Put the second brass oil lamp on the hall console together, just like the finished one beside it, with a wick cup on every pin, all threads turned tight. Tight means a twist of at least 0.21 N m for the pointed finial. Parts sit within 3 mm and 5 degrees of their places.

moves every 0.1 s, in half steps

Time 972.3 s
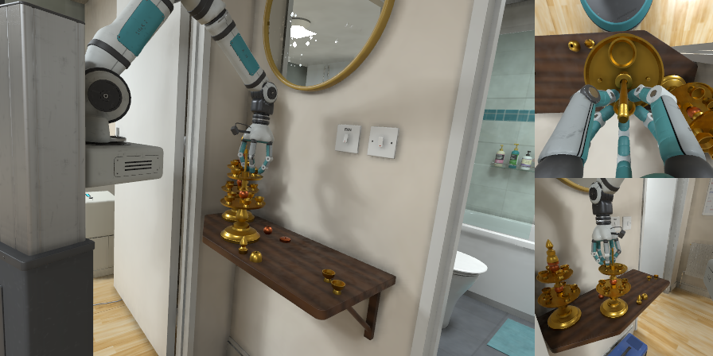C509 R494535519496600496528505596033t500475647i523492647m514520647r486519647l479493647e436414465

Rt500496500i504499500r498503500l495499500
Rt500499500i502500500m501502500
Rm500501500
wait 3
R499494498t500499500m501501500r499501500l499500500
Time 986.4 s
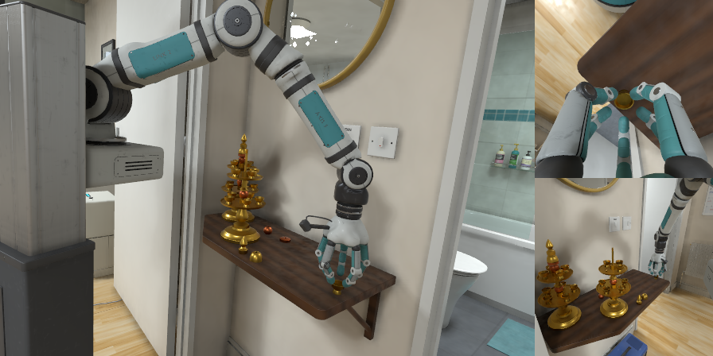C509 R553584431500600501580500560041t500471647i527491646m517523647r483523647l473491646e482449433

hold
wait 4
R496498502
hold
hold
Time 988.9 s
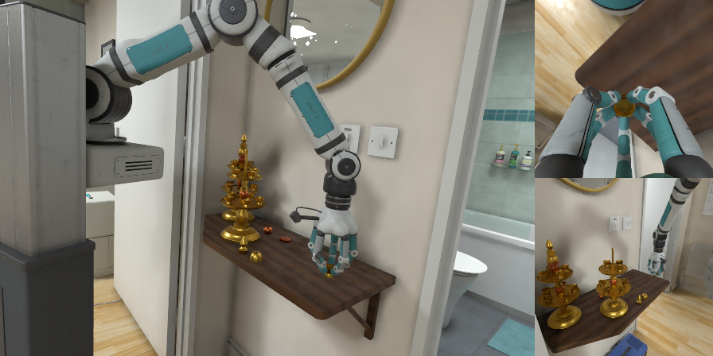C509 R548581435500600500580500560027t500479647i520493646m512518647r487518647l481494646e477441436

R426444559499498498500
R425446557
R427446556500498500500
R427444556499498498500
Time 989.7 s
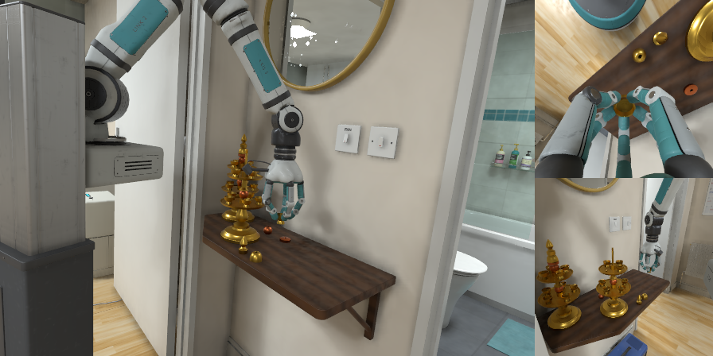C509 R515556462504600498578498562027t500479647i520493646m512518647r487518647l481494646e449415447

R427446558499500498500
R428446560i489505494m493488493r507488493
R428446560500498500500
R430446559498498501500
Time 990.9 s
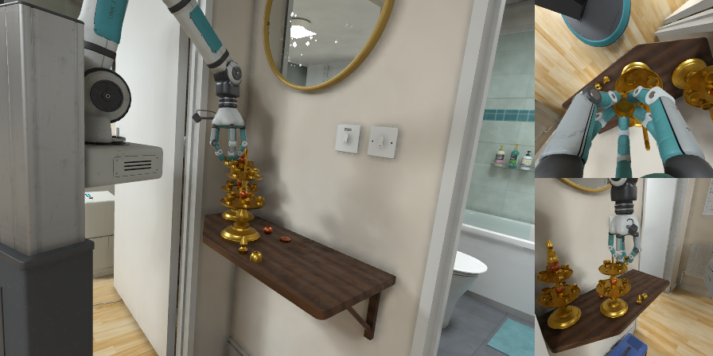C509 R472525505507600495577498564027t500478647i521493646m512518647r487517647l481494646e413403445

R516492587r507488494l511502495
R539510568499500503500
R547520543499502503500
R535524520
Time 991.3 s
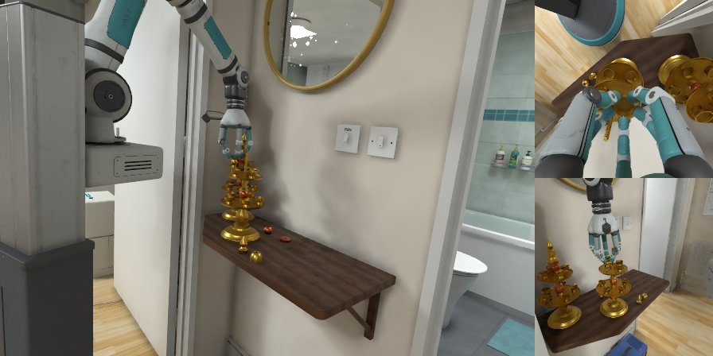C509 R477526519506600493577500564027t500478647i520493646m512518647r487517647l481493646e421407457

R518522505
R506512499
hold
hold
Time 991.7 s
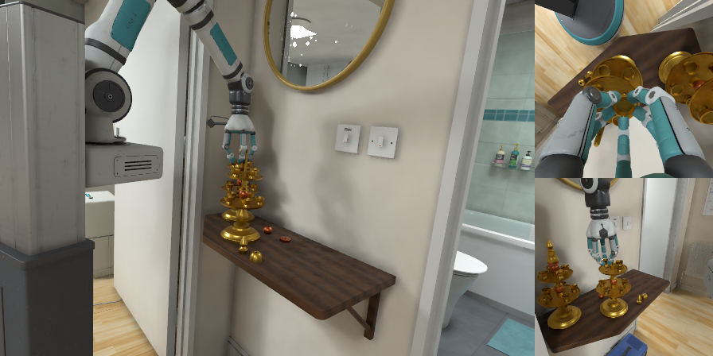C509 R480529521505600493577500563027t500478647i520493646m512518646r487517647l481493646e424408460

hold
Rm494489494l511504494
hold
R502498495
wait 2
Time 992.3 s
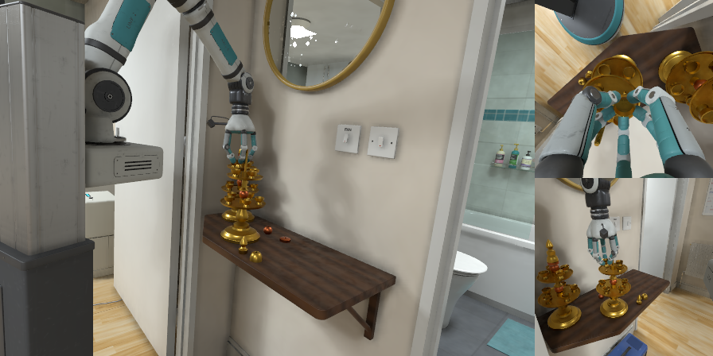C509 R480529520505600493577500563027t500478647i520493646m512518647r487517647l481494646e424408460

hold
R499510498
R498522496
R498524496
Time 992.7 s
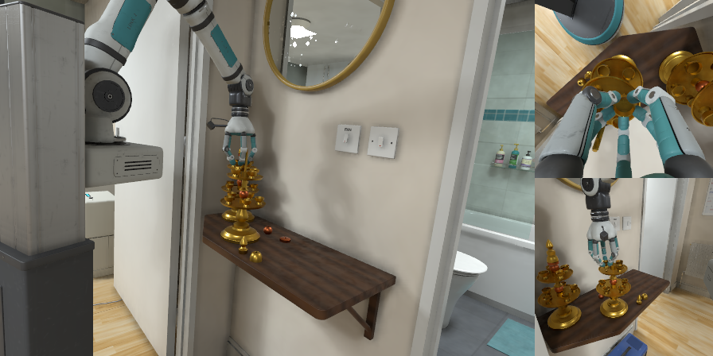C509 R480531520505600493577500563027t500478647i520493646m512518647r487517647l481494646e425409461

R501518497
R499514498
R498510496
R498506496
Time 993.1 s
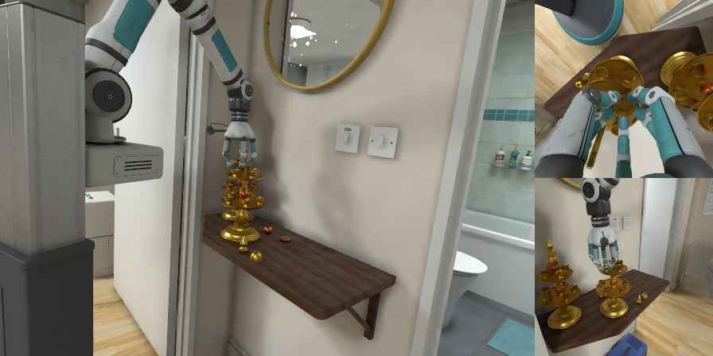C509 R480535520506600493577500563027t500478647i520493646m512518647r487517647l481494646e426410463

hold
hold
Rt500508496i492503496m495491496r506491495l508503496
Rt500503499i497501499m498497499r502497499l503501499
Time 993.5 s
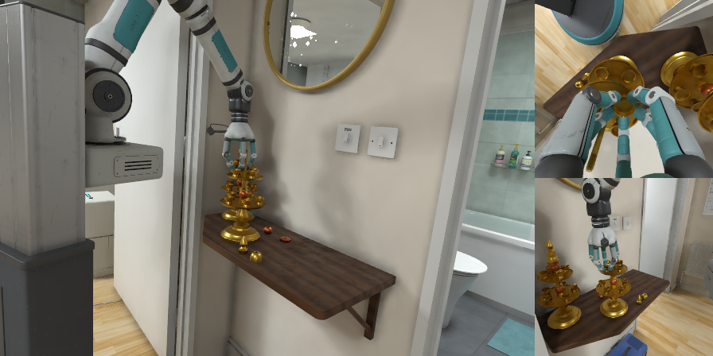C509 R480536520506600493577500563027t500478647i520493646m512518647r487517647l481494646e426410463

Rt500499500i501500500m500501500r499500500l499500500
hold
Rt500499500i501500500m501500500r500500499
Rt500499500i501500500m501500500r500501500l500500499
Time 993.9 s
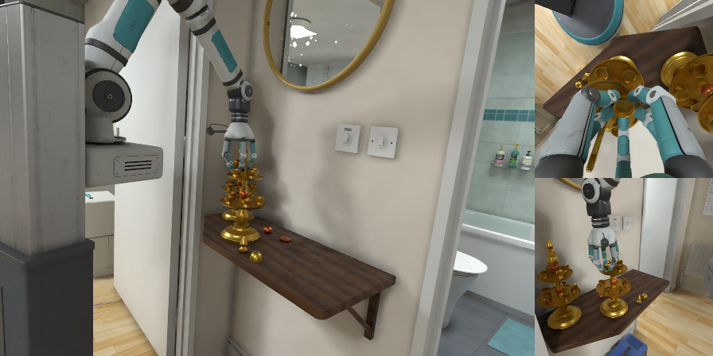C509 R480536520505600493577500564031t500476647i522493646m513519647r486519647l479493647e426410463

Rt500497500i503499500m502502500r499502500l498499500
Rt500495500i505499500m503504500r497504500l495498500
Rt500497499i504499500r498503499l495498500
Rl497499500
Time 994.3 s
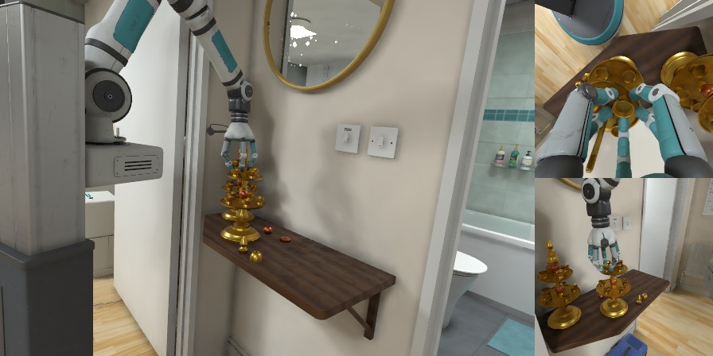C509 R480536520505600493577500563038t500472647i526492646m515522647r484522647l474492646e426410463

hold
Rm500500499
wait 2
R499494498m501500500
R495480502500502500500
R488464512502508499500
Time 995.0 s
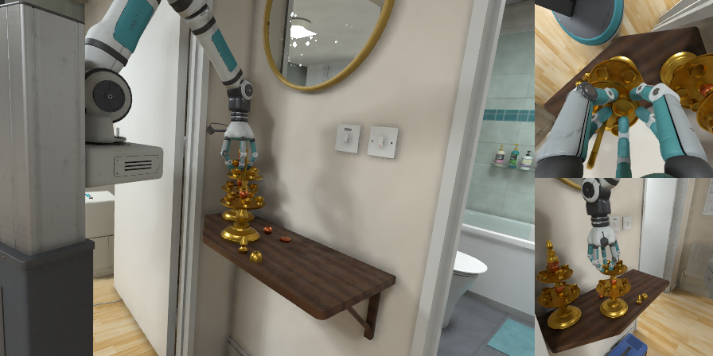C509 R480534521505600493578500563039t500473646i526492646m516522646r483522646l474491646e426409462

R486464537505518498500
R493476558508530499500
R532496562509534500500
R574510555511532500500
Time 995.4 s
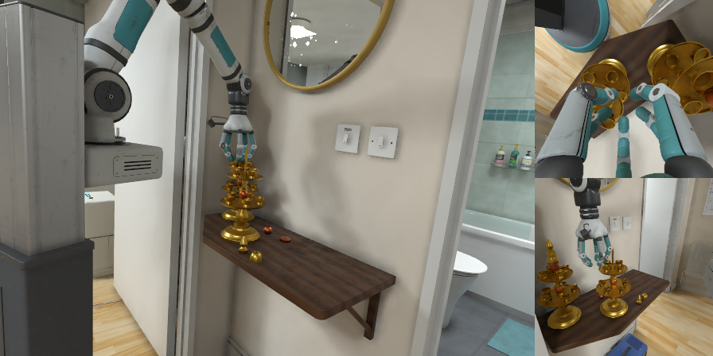C509 R478529530506600496587497550039t500473646i526492646m516522646r483522646l474491646e426411465

R600522533515532500500
R603532511517532499500
R596544490517534499500
R584558478517534499500
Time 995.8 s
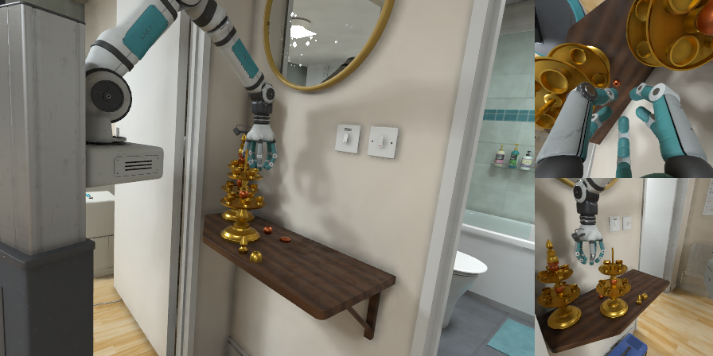C509 R501536536505600506597493524039t500473646i526492646m516522646r483522646l474491646e439418471

R576574473516532502500
R564586472512528503500
R549596476506526508500
R531602480499522513500
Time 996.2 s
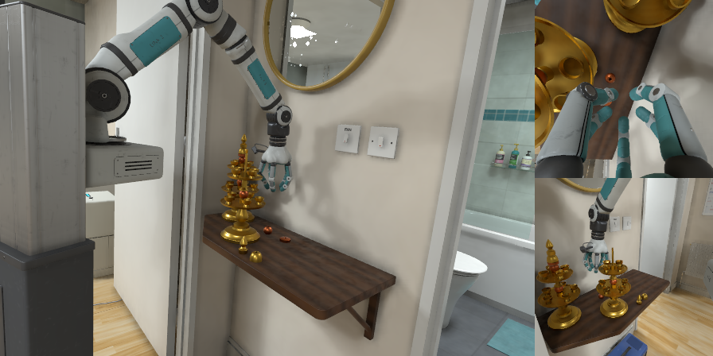C509 R515554532503599513600497502039t500473646i526492646m516522646r483522646l474491646e452427474

R510604483491518519500
R494600485484514522500
R484586489483510521500
R482570493486506517500
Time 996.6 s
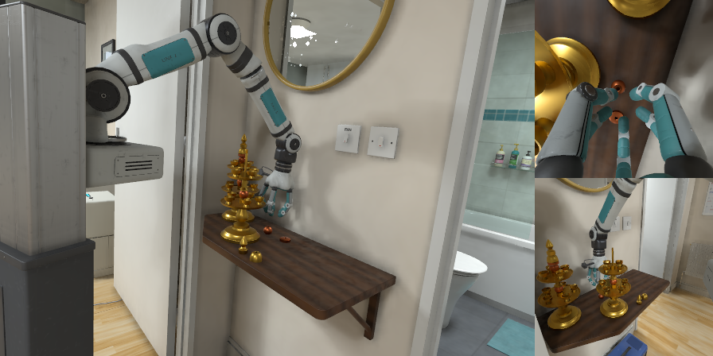C509 R515576529489599503599512490039t500473646i526492646m516522646r483522646l474491646e463443481

R483550497490504511500
R488534497494502507500
R495514498
R499502498
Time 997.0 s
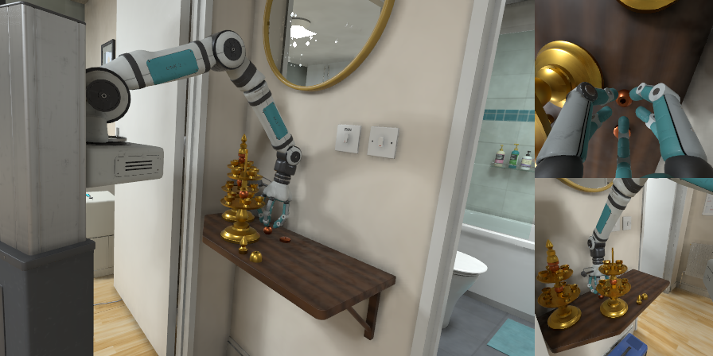C509 R512584528482598498598517487039t500473646i526492646m516522646r483522646l474491646e466451484

hold
hold
R497514497
R494530496t500501500i499500500m499499500r501499500l501500500
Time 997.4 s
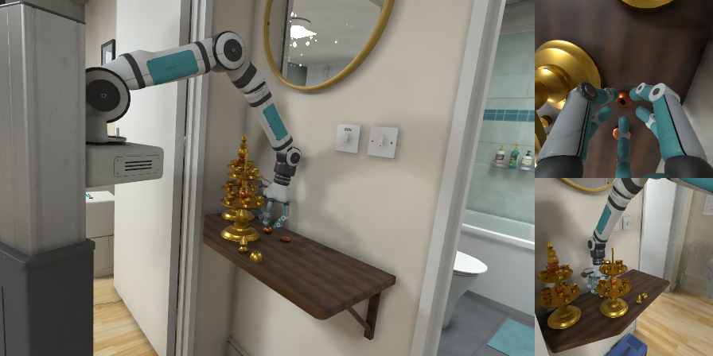C509 R512586528483598498598517488039t500473646i526492646m516522646r483522646l474491646e466451485

R492534497t500504500i496501500m498497500r503497500l504502500
R495524498
R497514497t500504500i496501500m497497500r503496500l505502500
Rt500504500i496501500m497497500r503496500l505501500
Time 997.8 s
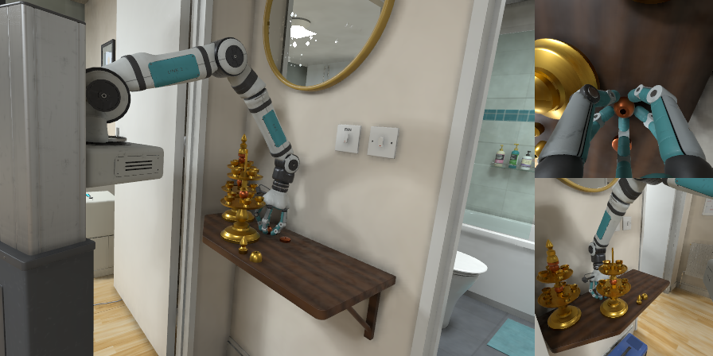C509 R511591528483598498598517488031t500477646i523493646m514519646r486519646l478493647e468455486

Rt500502500i496502500m497497500r503496500l505501500
Rt500499500i500501500m501500500r503496500l501500500
Rt500501499i498501499m499498499r501499499l502501499
Rt500509496i489503494m494491494r506492494l511504494
R497498499t500515493i480506489m488484490r511485489l520506489
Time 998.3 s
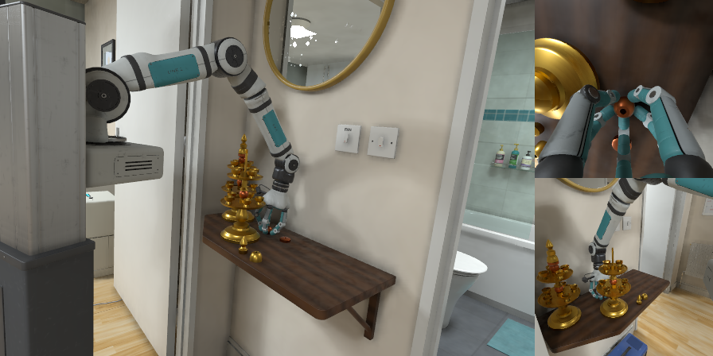C509 R511591528483598498598517488029t500477647i522493647m514519647r488517647l479493647e468455486

Ri481506490l518506490
Rr509486491l518505490
Ri481506490r509485491l518506490
hold
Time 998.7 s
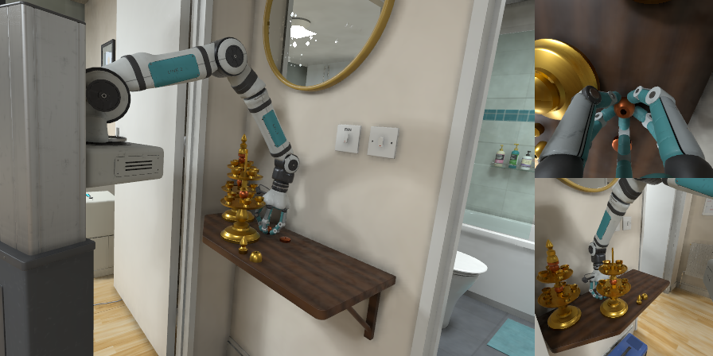C509 R511591528483598498598517488026t500479646i521494646m512518646r489516646l481494646e468454486

Rm490484491
hold
R502494499
R505478498501502497500
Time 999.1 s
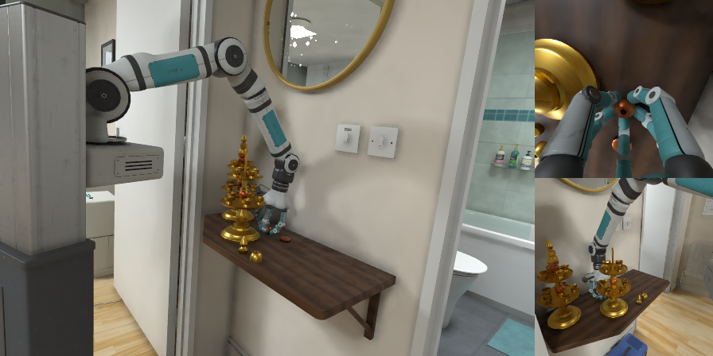C509 R511591528483598498598517488026t500479646i521493646m512518646r489516646l481494646e468454486

R511460495503504497500
R524446490508512492500
R535436480511522486500t500514493i480506489m490483489r510484490l519506489
R536424473513528485500t500515492i477506486m488481487r511482488l521507487
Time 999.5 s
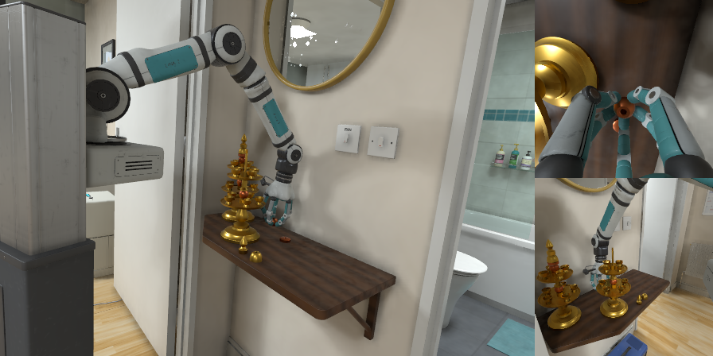C509 R515583527487599503597513482025t500479646i521493646m512518646r489516646l481494646e466446481

R527412473511528491500t500517490i475507484m487479485r513481486l523508485
R510404474507524497500
R496400476504522500500
R483398477502520504500t500517491
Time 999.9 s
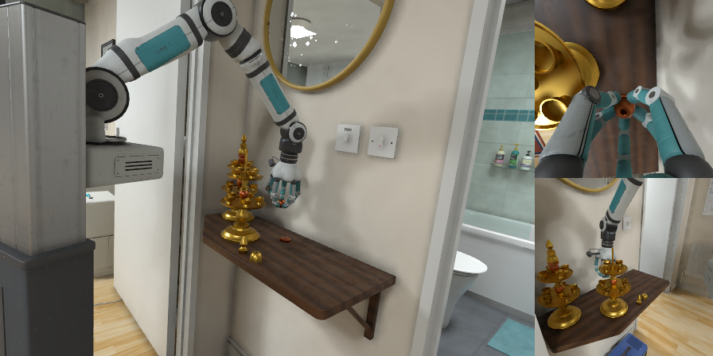C509 R520564521494599512593510464025t500479646i521493646m512517646r489516646l481494646e459431471

R477398477500518504500
R470400481498518505500
R463402481499518507500
R457406482499516507500
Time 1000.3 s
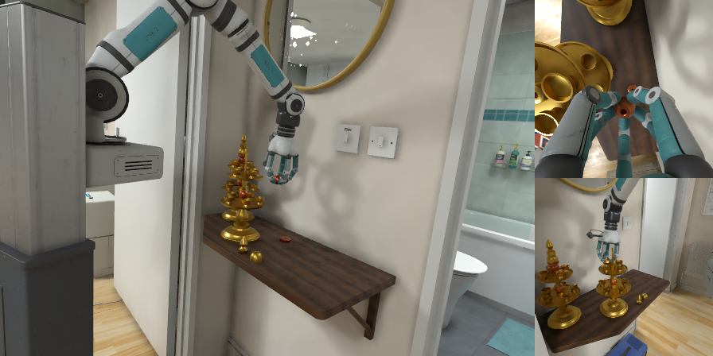C509 R514540517493599513585513450025t500479646i521493646m512517646r489516646l481494646e448419463

R451408482497516508500
R446410487496518506500
R442412488496518506500r512480487
R437420491495516509500
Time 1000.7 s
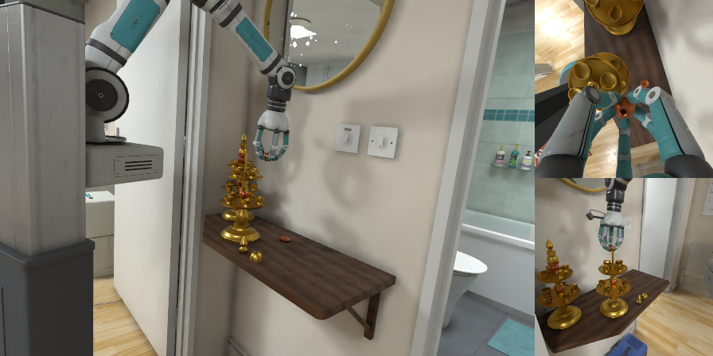C509 R504523514491599513579515440025t500479646i521493646m512517646r489516646l481494646e434410456

R434432494495516509500
R437456497495514509500
R444478496495512509500
R462498497496506506500
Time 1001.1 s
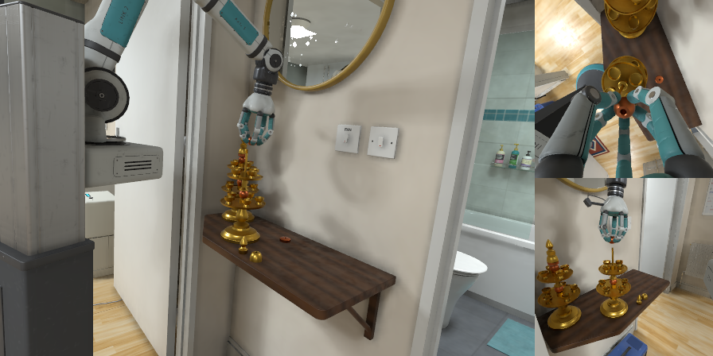C509 R489511512487599510570517430025t500479646i521493646m512517646r489516646l481494646e424406451

R479510498497502503500
R493510499
hold
hold
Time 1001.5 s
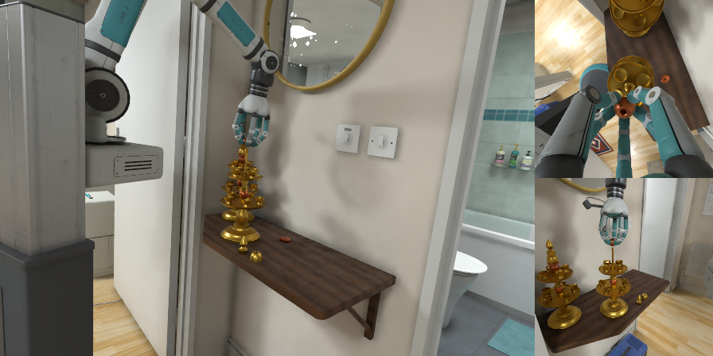C509 R487513512485599509569517429025t500479646i521493646m512517646r489516646l481494646e424406451

Rm488479486r511480486
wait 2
R499500498
R498502501
R498506501
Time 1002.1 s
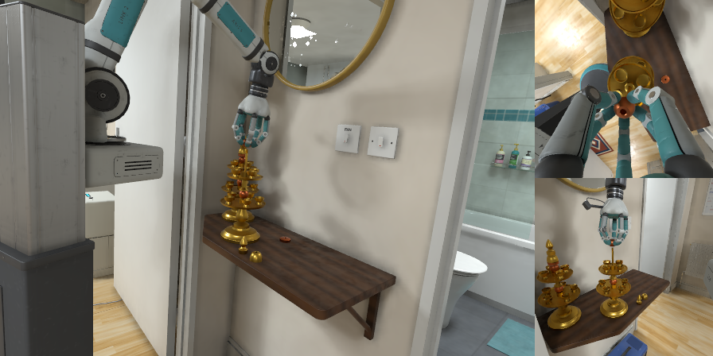C509 R487513513485598509569517429025t500479646i521493646m512517646r489516646l481494646e424406451

R500508500
R499510498
R499508498
R499506498
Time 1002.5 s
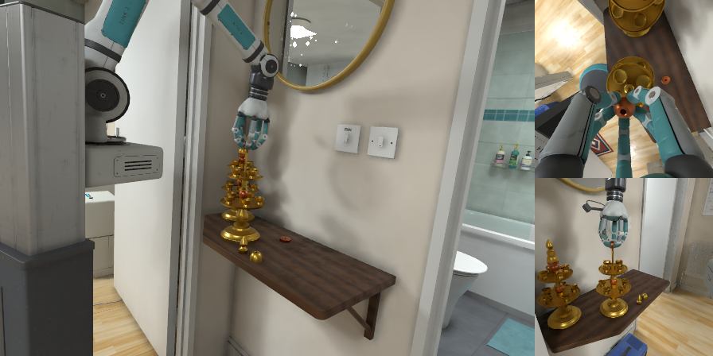C509 R487515513485599509569517429025t500479646i521493646m512517646r489516646l481494646e425406452

hold
hold
R499520498
R499540498
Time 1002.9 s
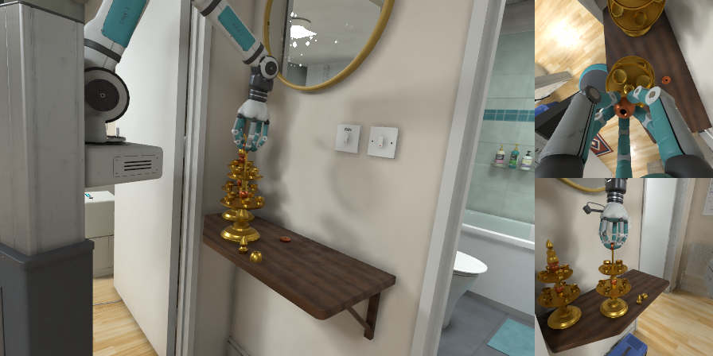C509 R487518512485599509569517429025t500479646i521493646m512517646r489515645l481493646e425407452

R500554500501500502500t501517490i475507484m489478486l522509486
R499554498
R499548498503502501500
R499540498
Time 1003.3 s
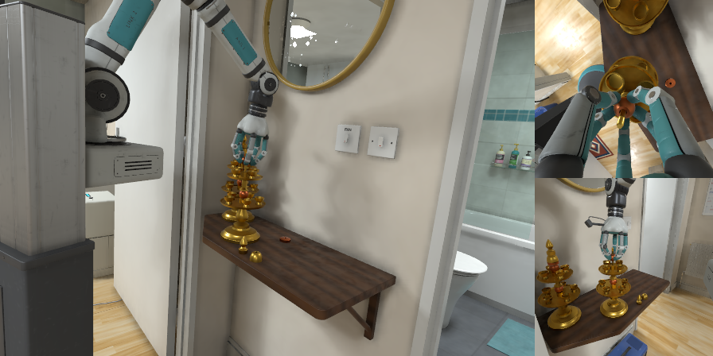C509 R487529513484598510568518429025t500479646i521493646m512517646r489516645l481494646e430409456

R499526498
R497514499
R497506499
hold
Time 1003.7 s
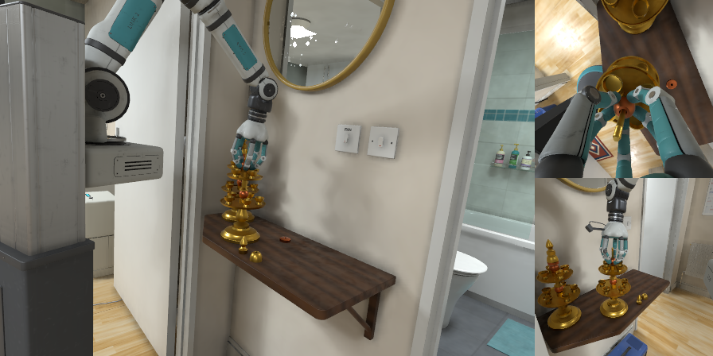C509 R487533513484598510568518429025t500479646i521493646m513517646r489516645l481494646e432410457

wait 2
Rt500509496i486504493m494489494r505489494l512504494
Rt500499500i499500500m500499500r500499500l501500500
Ri501500500m500501500r500501500l499500500
hold
Rt500500499i500500499m500500499r500500499l500500499
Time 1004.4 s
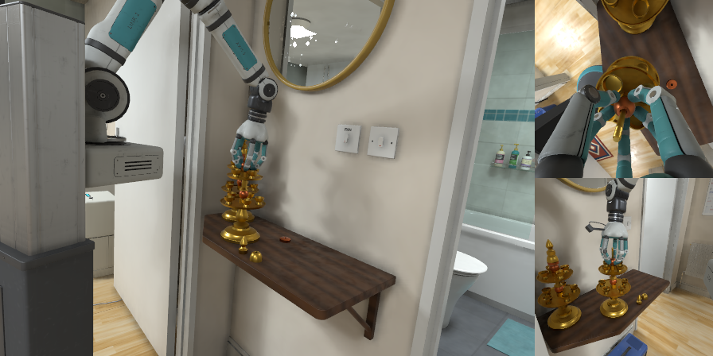C509 R487533513484598510568518429029t500477646i523493647m513519646r488518646l479493647e432410457

Rt500499499i500499499m501500499r499500499l499500499
R499498498t500496499i503498499m502502499r498502499l497499499
Rt500497500r498502499
Ri502499500m502501499l498499500
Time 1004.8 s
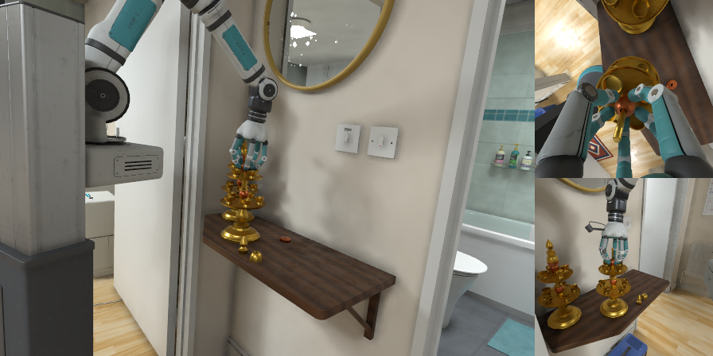C509 R487533513484598510568518429034t500474645i524491646m515521645r487519645l478493645e432410457

Rm501500501r498502501l497499501
Rt500499501i501500501m501501501r498502501
Rr498502501
hold
Rl499500500
R499490498
R499474498
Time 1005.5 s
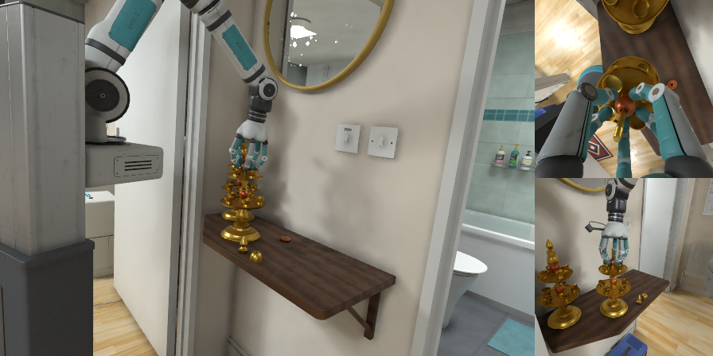C509 R487532513484598510568518429038t500473646i526491647m516522646r485522646l475492646e432410457

R501448497500498500500
R503420497
R525424493500494500500t500497500i503500500m502503500r498503500l497499500
R561454489501486497500
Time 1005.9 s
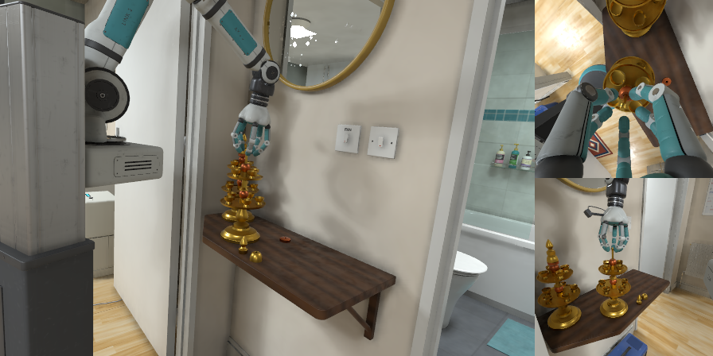C509 R489518512484598510570518430039t500472646i526491647m516522646r484522646l474492646e427407453

R585502489500480496500
R585544495499478494500
R576570499499478494500
R566582501499478492500
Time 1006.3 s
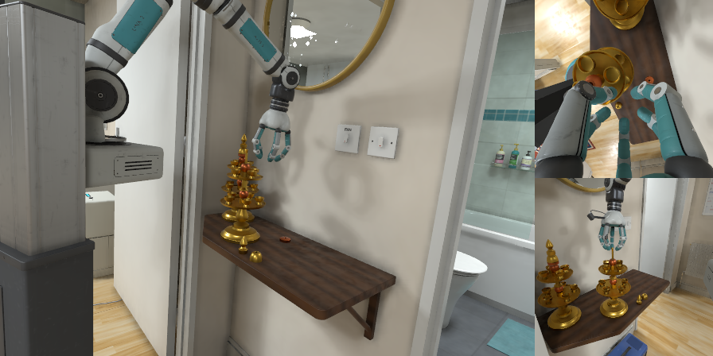C509 R506525511486599507580515442045t500470647i529491647m518525646r483525646l472491646e440413459

R558590503500478491500
R551594502500476491500
R546596500499476492500
R541598499499478492500
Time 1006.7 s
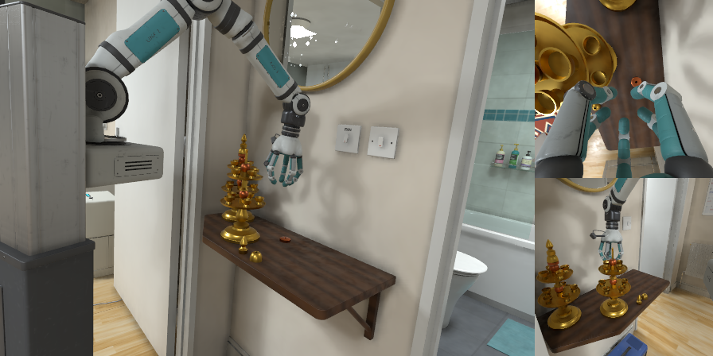C509 R517543512490599505589511455045t500470647i529491647m518525646r483525646l471491646e453424466

R535600500500478491500
R528602499500476489500
R520602500498476490500
R511602500498476490500
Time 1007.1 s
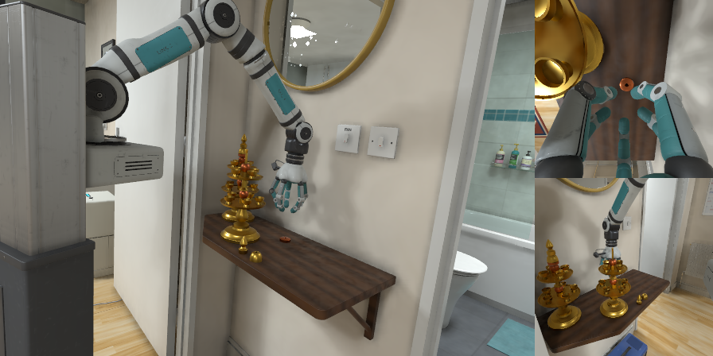C509 R524565512494600503595506471045t500470647i529491647m518525646r483525646l471491646e464436472

R506594499499478492500
R501578497498482495500
R497558497498488495500
R496540500500492496500
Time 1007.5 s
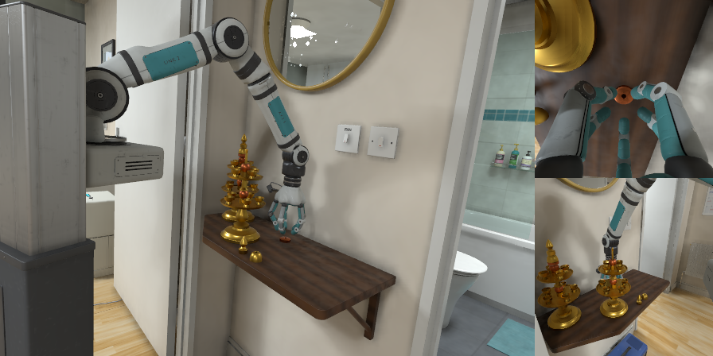C509 R526585512499600500599501486045t500470647i529491647m518525646r483525646l471491646e469446476

R496524500
hold
hold
hold
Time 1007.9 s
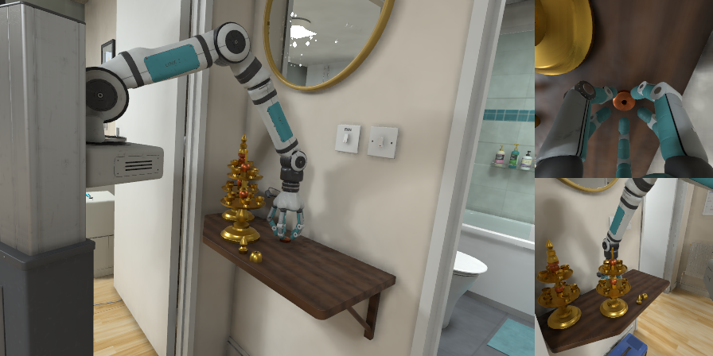C509 R526588512500600500599500488045t500470647i529491647m518525646r483525646l471491646e470448477

R499498498
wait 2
R499508498
R499518498t500502500i498500500r500499500l501500500
R499520498t500505500i495501500m498497500r502497500l504501500
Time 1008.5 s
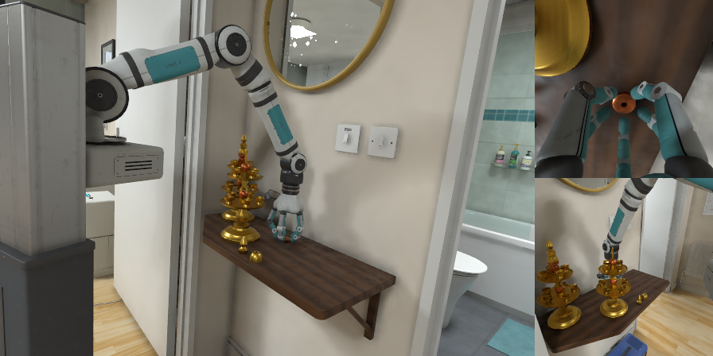C509 R526591512500600500599500488044t500471646i528491647m518525646r483525646l472491646e471449477

R497516499
R497508499t500505500i495502500m498497500r502497500l504501500
Rt500505500i495502500m497497500r502497500l504501500
Rt500505500i495502500m497497500r502497500l504501500
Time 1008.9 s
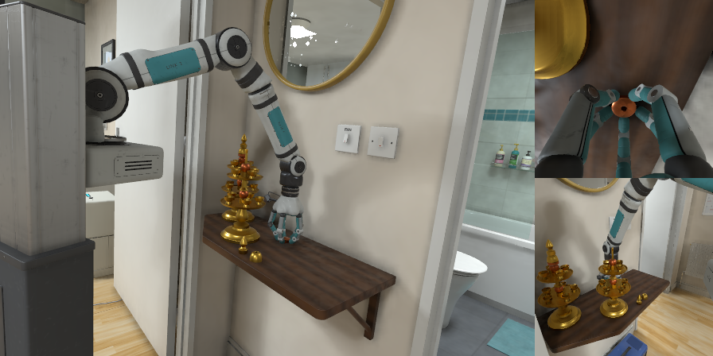C509 R526592512500600501599500488035t500476647i524492647m515521646r485522646l476492647e471451478

Rt500500499i499500500m497497500r499500500l504501500
Rt500499499m498496500l499500500
Rt500506497i492502496m497495497r504494497l506502497
Rt500512496i485505493m493490494r509488494l513504494
Rt500515494i480507490m490486491r512484491l519506490
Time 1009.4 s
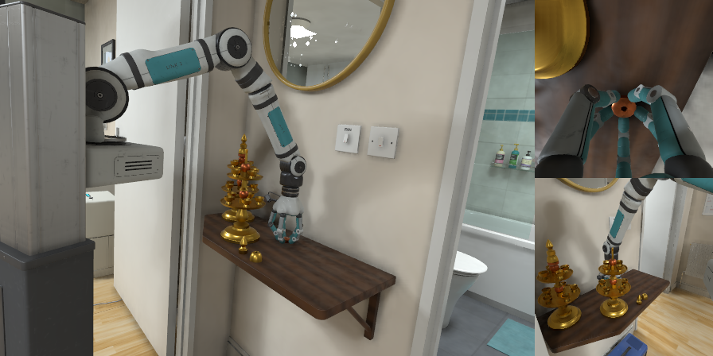C509 R526592512500600500599500488032t500477646i522492646m514519646r485520646l477493646e471451478

hold
Rm490486491
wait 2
R499478498
R501452497500496500500
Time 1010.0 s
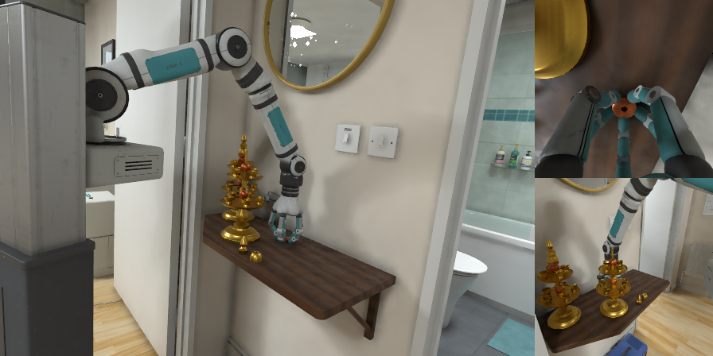C509 R526591512500600500599500488031t500478646i522493646m514519646r485520646l478493646e471450477

R503418497500490500500
R500398496499484503500
R496388495499480503500
R489388494499478503500
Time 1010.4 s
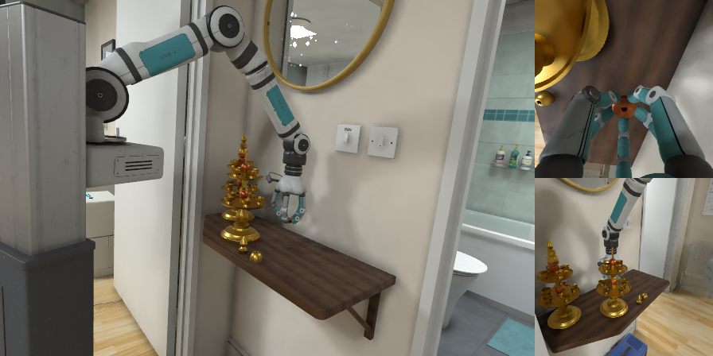C509 R526574512499600500600501496031t500478646i522493646m514519646r485520646l478493646e464438473

R482388493501478502500
R472390495501478502500
R463392496501478502500
R457394497498478501500i483507491l518503491
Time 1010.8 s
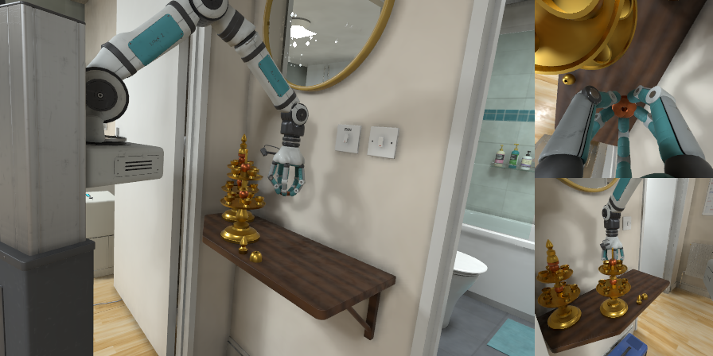C509 R520548510498600501599502515031t500478646i522493646m514519646r485520646l478493646e453424466

R448398497498478501500
R443402499500478500500
R437406501500478500500
R434410503500478500500
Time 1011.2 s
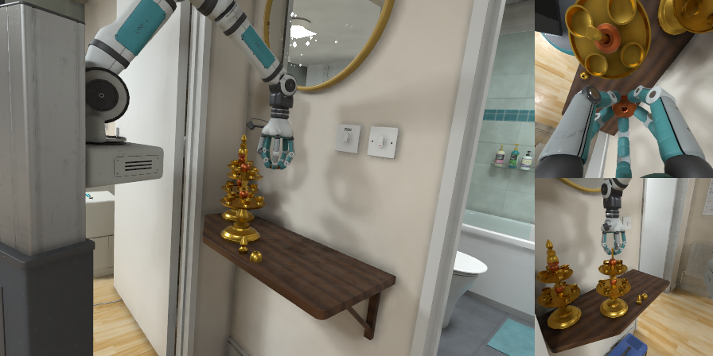C509 R510530510499600500596501529031t500478646i522493646m514519646r485520646l478493646e438413459

R427418504500478500500
R422428506500480500500
R425450509500482500500
R434476509500486500500
